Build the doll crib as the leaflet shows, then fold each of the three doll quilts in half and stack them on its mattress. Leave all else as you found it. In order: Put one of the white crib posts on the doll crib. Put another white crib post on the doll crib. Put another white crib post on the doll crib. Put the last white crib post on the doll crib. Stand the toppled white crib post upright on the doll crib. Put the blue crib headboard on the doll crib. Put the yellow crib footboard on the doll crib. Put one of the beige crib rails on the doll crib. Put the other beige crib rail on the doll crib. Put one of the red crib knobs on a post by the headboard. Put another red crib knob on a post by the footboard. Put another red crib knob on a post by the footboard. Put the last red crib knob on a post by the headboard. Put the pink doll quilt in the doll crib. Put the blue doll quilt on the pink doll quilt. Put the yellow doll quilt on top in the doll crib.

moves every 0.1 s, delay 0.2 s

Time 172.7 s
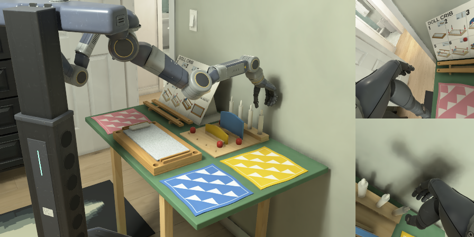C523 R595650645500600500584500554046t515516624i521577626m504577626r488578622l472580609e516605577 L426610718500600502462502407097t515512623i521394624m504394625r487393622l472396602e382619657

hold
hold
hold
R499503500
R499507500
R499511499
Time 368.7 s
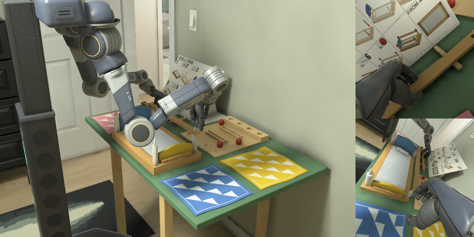C523 R518641569500600500470500595046t515516624i521577626m504577625r487577621l472580609e468625519 L478688714500600500411500454021t516472624i521436626m504437625r487440622l472440609e408628643

L500494500
L500492500
L499490500
L499489499
L499487499
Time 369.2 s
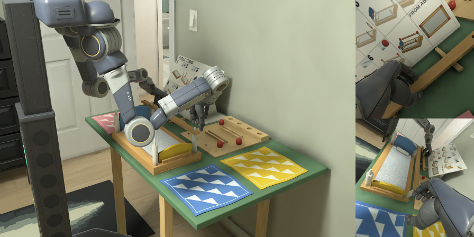C523 R518641569500600500470500595046t515516624i521577626m504577625r487577621l472580609e468625519 L478685714500600500411500454021t516472624i521436625m504437625r487440622l472440609e408628643

L499486498500501500500
L500482497t498481495
L500477496
L500471496499501500500
L500466496
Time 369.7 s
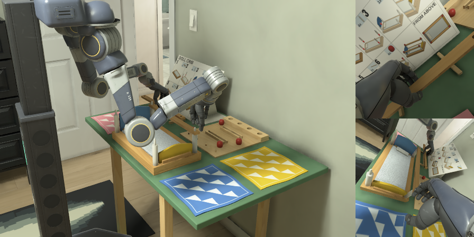C523 R518641569500600500470500595046t515516624i521577626m504577625r487577621l472580609e468625519 L478677714500600500411500455022t515473624i521436625m504437625r487440622l472440609e407629642

L500464495500501500500
L499465493
L498467489500501500500
L498469484
L497474478500501500500
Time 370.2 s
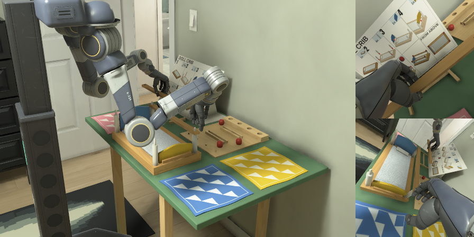C523 R518641569500600500470500595046t515516624i521577626m504577625r487577621l472580609e468625519 L478659711500600500410500456022t515473625i521436625m504437625r487440622l472440609e408628643

L495479473
L494485469499501500500
L494490467
L493494467500501500500
L493496466
